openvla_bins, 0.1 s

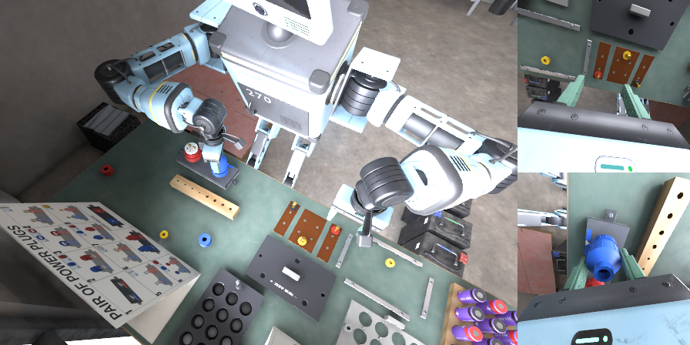R -135 -36 815, -3 53 85, -10 84 -53, 56. L 218 127 613, -4 52 85, -86 -45 24, 68. Base. Camera 754, 3 -53 -85

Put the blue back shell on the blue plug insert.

128 128 128 127 148 162 121 128 128 128 128 128 128 157 128 128 128
